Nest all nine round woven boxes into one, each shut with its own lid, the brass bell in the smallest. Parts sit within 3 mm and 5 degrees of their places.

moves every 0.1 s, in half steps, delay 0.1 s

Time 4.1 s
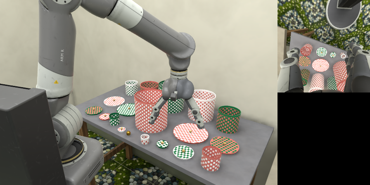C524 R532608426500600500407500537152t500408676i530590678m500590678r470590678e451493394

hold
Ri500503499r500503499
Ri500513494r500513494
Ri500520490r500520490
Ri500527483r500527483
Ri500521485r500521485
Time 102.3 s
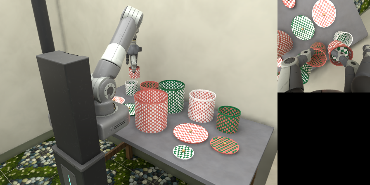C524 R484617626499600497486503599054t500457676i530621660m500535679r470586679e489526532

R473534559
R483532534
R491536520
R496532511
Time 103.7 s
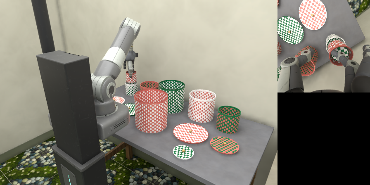C524 R479630636499600498486502599054t500457676i530621660m500535679r470586679e486537542

R499538497
R501544498
R501554498
R501558498
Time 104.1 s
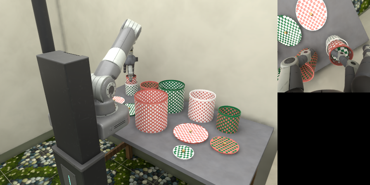C524 R479640635499600498486502599054t500457676i530621660m500535679r470586679e488540543

R501560498
R501554498e514526509
R501540498
R500524500
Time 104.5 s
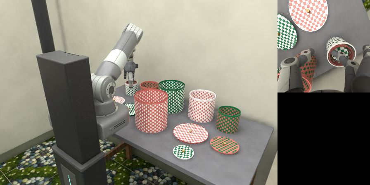C524 R479652635499600498486502599054t500457676i530621660m500535679r470586679e490546546

R500512500
R501506498
R501502498
hold
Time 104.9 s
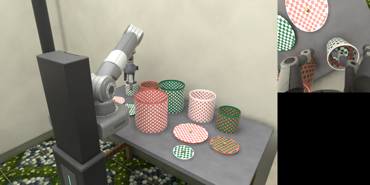C524 R479654635499600498486502599054t500457676i530621660m500535679r470586679e490546546

hold
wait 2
R499502502
R499506502
hold
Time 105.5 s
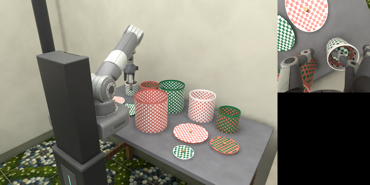C524 R479655635499600498486502599054t500457676i530621660m500535679r470586679e490547546

hold
hold
Ri500499501m500493499r500502499
hold
hold
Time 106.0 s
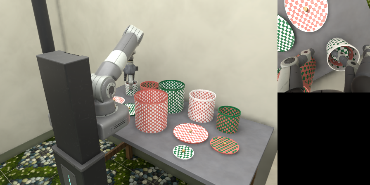C524 R479655635499600498486502599054t500457676i530620660m500534679r470584680e490547546

Rm500502501r500501499
hold
Ri500499501
Rm500501500r500502500
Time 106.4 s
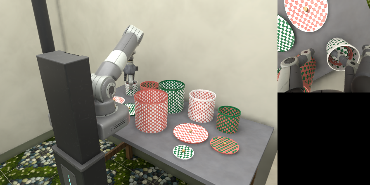C524 R479655635499600498486502599055t500457676i530619661m500536680r470584679e490547546

hold
Rm500501500
Ri500501499
hold
Ri500501500m500501500
Ri500500501
Ri500501500
hold
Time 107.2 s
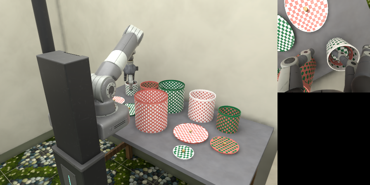C524 R479655635499600498486502599057t500457676i530620661m500537680r470585680e490547546

Ri500502498m500507499
R502500501i500504496
R503500503
Ri500505495
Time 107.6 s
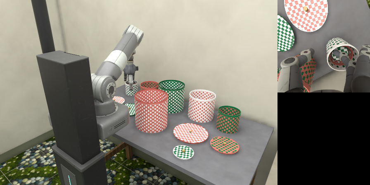C524 R479655635499600498486502599063t500457676i530620661m500544679r470585680e490547546

R500498500
R499490497
R499478497m500501500
R499470497m500502500
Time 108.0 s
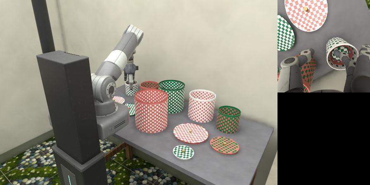C524 R479653635499600498486502599064t500457676i530620661m500544679r470585680e490547546

R499468497
R498474499
R500480500
R500486500
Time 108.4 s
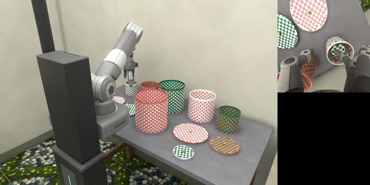C524 R479647635499600498486502599065t500457676i530620661m500546679r470585680e489543544

R500492500
hold
hold
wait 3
Rt500486500i500505496m500509500r500533483
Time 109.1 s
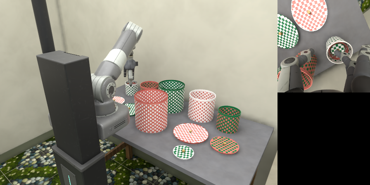C524 R479646635499600498486502599065t500457676i530620661m500546679r470585680e489542544

Rt500477500m500518500
Rt500475499m500524499
Rt500471499i500504497m500526499r500515489
Rt500471499m500524499
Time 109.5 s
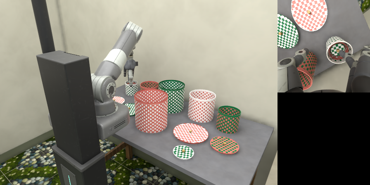C524 R479646635499600498486502599116t500431676i530623658m500571679r470619662e489542544

Rt500477500m500519500
Ri500501499
Rt500496501m500504500
Rt500498500m500501500
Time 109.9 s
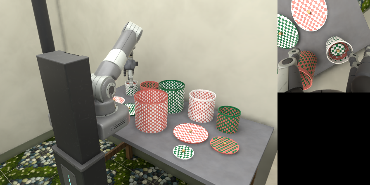C524 R479646635499600498486502599152t500409676i530625657m500590678r470624657e489542544

R501490498t500507500m500492500
R499474496t500511499m500488500
R491464482500490500500m500489500
R481464460500474500500t500508499m500490499
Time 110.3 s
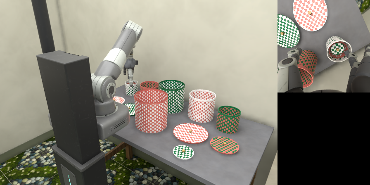C524 R478641633499600498483502599136t500419677i530625657m500578679r470624657e489539542

R471478438500460500500t500507499m500490499
R460496420500448500500t500507500m500490500
R455512410500444500500t500507500m500488500e518454451
R455520406500442500500t500507500m500488500
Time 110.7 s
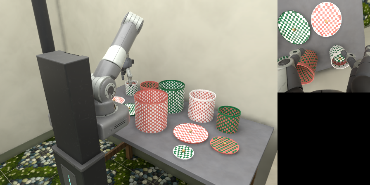C524 R470640617500600499448501585116t500427676i530625657m500566678r470624657e491527531

R456522406497442501500t500508500m500489500
R456524408497444501500t500508500m500488500
R455526410500444500500t500508499m500488499
R456526408500442500500t500509499m500488494
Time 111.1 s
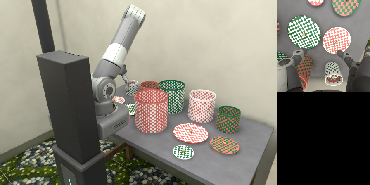C524 R460645596501600500416501554092t500435676i530625657m500550678r470624657e492519522

R456524408497442501500t500509500m500488488e507484473
R455526410497444501500t500510500m500487484e505488477
R455526410499444502500t500510500m500489488e500486481
R456524408499444502500t500510498m500490494e497486484
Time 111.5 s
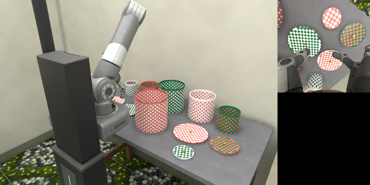C524 R451650578501600500401501517067t500444676i530625657m500535663r470624657e493516518

R459526411500444500500t500512490m500491498e495490490
R461528418500446500500t500512486m500495500e492496498
R466532435497456501500t500512485m500495500e491502510
R478540457497474501500t500510490e491512522
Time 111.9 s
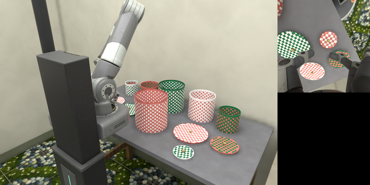C524 R442656559501600500403501474042t500460665i530625657m500526660r470624657e491514515

R489542475499488502500t500508495e495518528
R495534488t500506499
R499522496t500505501
R500512500500500500500t500506501
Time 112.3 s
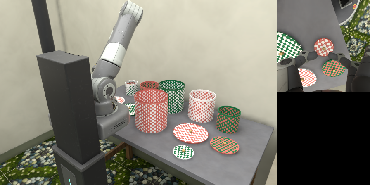C524 R439665554500600500406500466029t500470658i530625657m500523660r470624657e489517521

Rt500504499i500498502m500496498r500499501
Rt500503500i500500501m500499500r500500499
Rt500502499i500498501m500496498r500499501
R500500500t500505498i500495504m500492497r500494505
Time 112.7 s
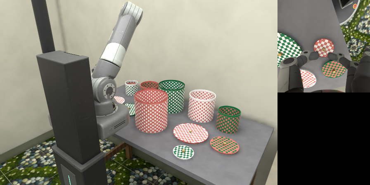C524 R439666554500600500406500465023t500474658i530624658m500521659r470624658e489517522

Rt500501500i500502498m500502501r500501499
Ri500503497
Ri500503497
Ri500505496
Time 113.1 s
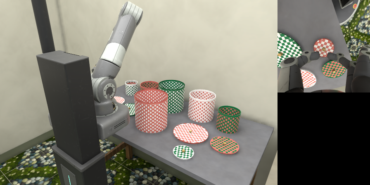C524 R439666554500600500406500466023t500476658i530618662m500522660r470624657e489518522

hold
hold
Ri500505496
hold
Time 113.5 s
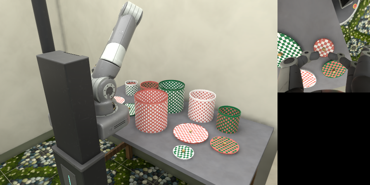C524 R439666554500600500406500466023t500476658i530623658m500522660r470625657e489518522

hold
R498512499
R498524499
R497526501
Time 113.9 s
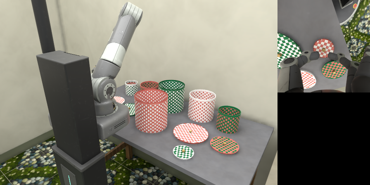C524 R439668554500600500406500466024t500475658i530625657m500522660r470625657e488519524

R497522501
R498520499
R500520500
R500520500
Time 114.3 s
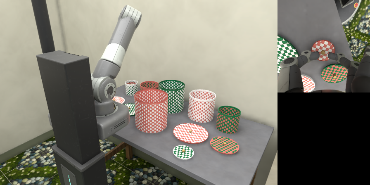C524 R439673554500600500406500466024t500475658i530625656m500523660r470625657e487522528

R500516500
R500510500
hold
hold
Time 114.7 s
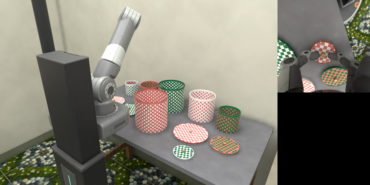C524 R439676554500600500406500466023t500475657i530625656m500522660r470625657e487524530

hold
Rt500503501m500497501
Rt500505501m500496501
Rm500496500
Rt500504500m500495500
Rt500503500m500495500
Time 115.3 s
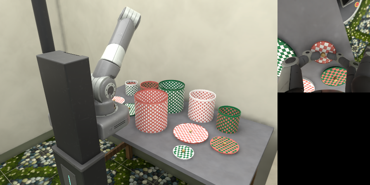C524 R439676554500600500406500466016t500479658i530625656m500519660r470625657e487524530

Rt500503500m500495500
Rt500498500m500496500
Rt500499500i500498502m500499500r500498502
Ri500496504r500496503
Rm500501500r500495504
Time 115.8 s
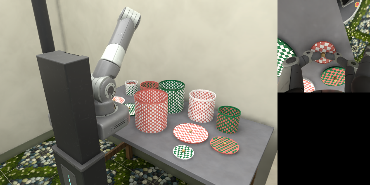C524 R438676554500600500406500466010t500480657i530625657m500514660r470624658e487524530

Rr500496503
hold
hold
R500488500r500499502
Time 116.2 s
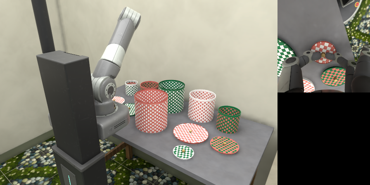C524 R439676554500600500406500466011t500481657i530621661m500515659r470619661e487524530

R500472500
R502458501t500501500m500498500
R506450508r500499500
R516452536r500501499
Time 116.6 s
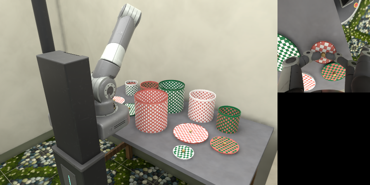C524 R439667555500600500406500466011t500481658i530621661m500515660r470618663e488518523

R527458565r500500499
R535466582r500499500e535514494
R537472587r500499501e532522504
R537472587e524522510
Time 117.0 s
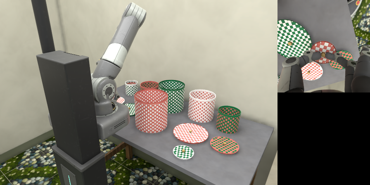C524 R445660570500600500406500465011t500481658i530621661m500514660r470617662e493519521

R539472588m500498499
R539474588
R539474588
R537472589
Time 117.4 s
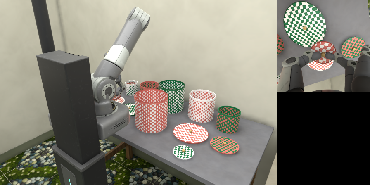C524 R455653592500600499406500465010t500481658i530621661m500514660r470618663e498525525

R537472589
R537474587
R537474587
R537474587e496536532
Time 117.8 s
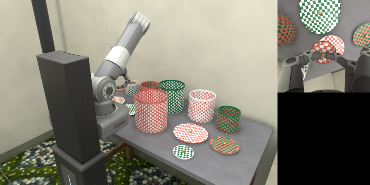C524 R462647609500600499406499465010t500481658i530621661m500514660r470618663e498530530

R537474587e492540537
R541478589
R538482590
R537488589
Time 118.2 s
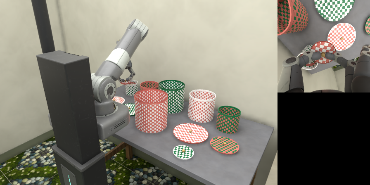C524 R471642629499600499406499465010t500481658i530621661m500514660r470618663e496539538

R536492585
R532504571
R524514556
R515526538
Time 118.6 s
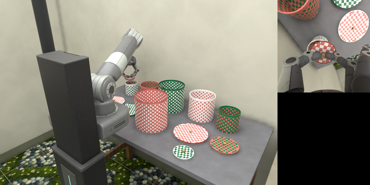C524 R479642648499600499406499465010t500481658i530621661m500514660r470618663e487555551

R510534522
R505538510
R503538505
R501532503
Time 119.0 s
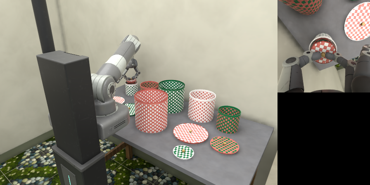C524 R480650651500600499406500466010t500481658i530621661m500514660r470618663e485562554

R500526500
R500516500
hold
R500502500
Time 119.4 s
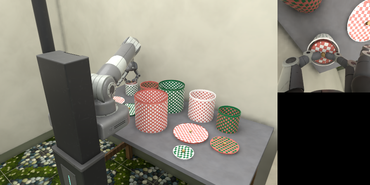C524 R480654651500600500406500466010t500481658i530621661m500514660r470618663e485564555

hold
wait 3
R503506499
R503512499
hold
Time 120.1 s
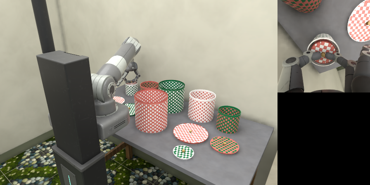C524 R480655651500600500406500466010t500481658i530621661m500514660r470618663e486564555

R500504500
hold
R500502500
hold
Rm500499500
Rt500499500m500501500
Rt500498500m500502500
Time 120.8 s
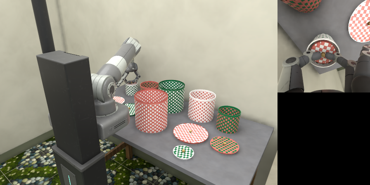C524 R480656651500600500406500466010t500481658i530621661m500514660r470618663e486565555

hold
hold
hold
Rt500499500m500502500
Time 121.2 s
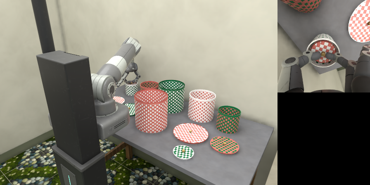C524 R480656651500600500406500466014t500479657i530621661m500516660r470618663e486565555

Rt500498500
hold
hold
hold
Rm500501501
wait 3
R500490500t500500501
R500478500
R500466500t500502501i500501499m500501500r500502498e503490497
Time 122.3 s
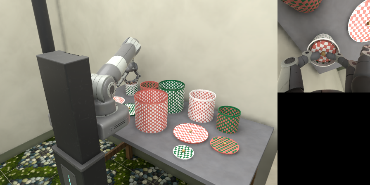C524 R480654651500600500406500466016t500478658i530621661m500517660r470618663e486563555

R500462500t500502500i500503498r500505496
R500468500i500503497r500505495
R500478500i500503497r500504496
R500490500
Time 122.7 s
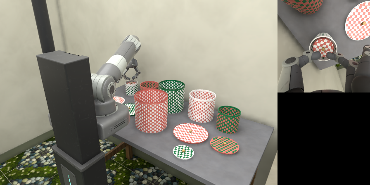C524 R480647651500600500406500466015t500479658i530623658m500518660r470622659e486561554

Ri500502499r500502498
hold
hold
Rt500498503i500498502m500503503r500499502
